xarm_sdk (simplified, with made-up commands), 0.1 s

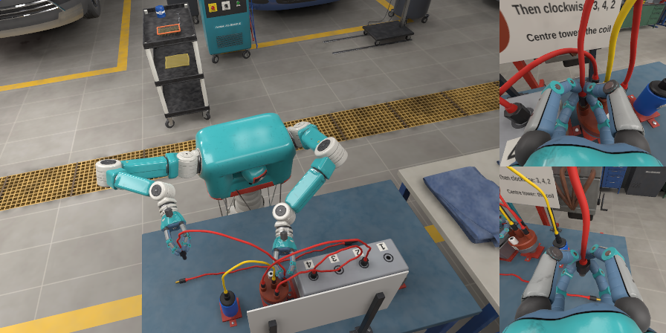R 526 -345 245, 93 11 -36, -17 -75 -64, 14, tips 0 -8 119, 10 0 120, 0 20 123, -19 0 122. L 680 -44 167, 91 -33 -23, -9 -74 67, 10, tips 0 9 120, 10 0 120, 0 -15 122, -14 0 122. Base. Camera 1148 -230 1213, -68 15 -72, 28 96 -6
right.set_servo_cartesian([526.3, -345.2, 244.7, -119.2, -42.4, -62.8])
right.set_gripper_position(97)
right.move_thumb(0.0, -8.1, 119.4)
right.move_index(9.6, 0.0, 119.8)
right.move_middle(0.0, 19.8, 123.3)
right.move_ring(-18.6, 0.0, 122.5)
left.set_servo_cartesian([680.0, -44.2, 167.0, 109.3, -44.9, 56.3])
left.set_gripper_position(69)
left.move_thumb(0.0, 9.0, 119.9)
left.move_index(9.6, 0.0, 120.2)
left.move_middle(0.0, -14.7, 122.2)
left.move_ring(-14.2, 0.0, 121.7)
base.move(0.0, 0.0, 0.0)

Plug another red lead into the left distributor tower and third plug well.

right.set_servo_cartesian([526.7, -345.2, 244.7, -119.2, -42.4, -62.8])
right.set_gripper_position(0)
right.move_thumb(0.0, 15.0, 101.1)
right.move_index(-23.7, 0.0, 89.3)
right.move_middle(0.0, -25.5, 84.7)
right.move_ring(24.5, 0.0, 85.9)
left.set_servo_cartesian([680.1, -44.0, 162.0, 109.6, -44.9, 56.1])
left.set_gripper_position(0)
left.move_thumb(0.0, -23.7, 87.1)
left.move_index(-31.1, 0.0, 67.4)
left.move_middle(0.0, 31.2, 64.4)
left.move_ring(30.5, 0.0, 65.9)
